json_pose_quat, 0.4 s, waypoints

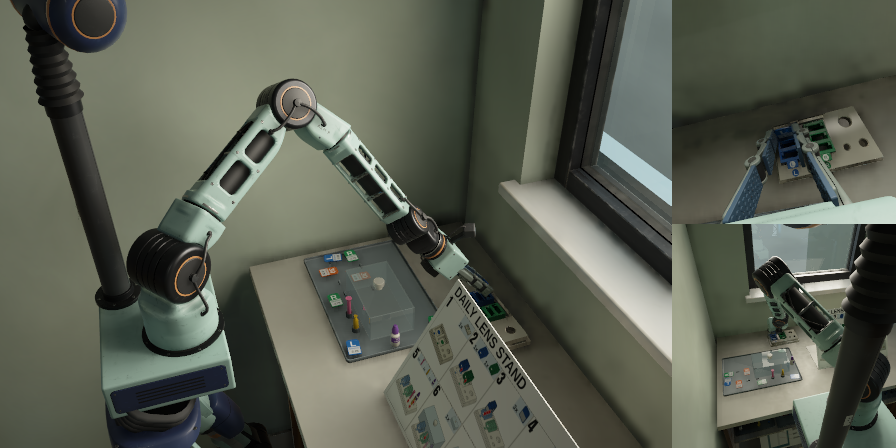R 690 98 76, 66 2 -75, 3 -100 0, 28. Base. Camera 63 -978 1110, 22 79 -58, 96 -29 -4
{"arm": {"position": [0.690, 0.098, 0.076], "rotation": [0.004, -0.937, -0.014, -0.350], "gripper": 0.028}, "base": [0.000, 0.000, 0.000]}

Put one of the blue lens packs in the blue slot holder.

{"arm": {"position": [0.690, 0.098, 0.067], "gripper": 0.021}}
